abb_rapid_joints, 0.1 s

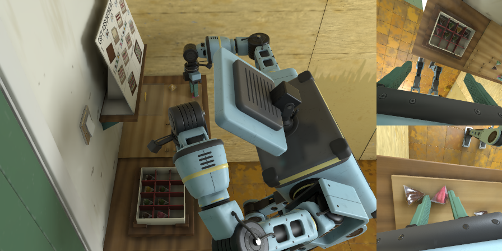R joints 109 97 -84 94 102 -86 161, 362 -586 26, -6 20 -98, -27 94 21, 38. L joints 151 29 -72 91 -61 110 -100, 451 112 372, 3 -16 -99, 11 -98 16, 110. Torso joints 312. Camera 473 723 1150, -4 -69 -72, -100 7 -1
T_ROB_R: MoveAbsJ [109.2,96.5,-83.8,94.3,102.3,-86.3,160.6], vmax, fine, tool0;
T_ROB_R: g_MoveTo 37.6;
T_ROB_L: MoveAbsJ [150.9,29.1,-71.7,91.1,-60.9,109.7,-99.5], vmax, fine, tool0;
T_ROB_L: g_MoveTo 110.0;
Set_torso [311.9];

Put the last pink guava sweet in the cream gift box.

T_ROB_R: MoveAbsJ [109.1,96.6,-83.9,94.3,102.3,-86.1,160.5], vmax, fine, tool0;
T_ROB_R: g_MoveTo 25.6;
T_ROB_L: MoveAbsJ [150.9,29.0,-71.7,91.1,-60.9,109.7,-99.6], vmax, fine, tool0;
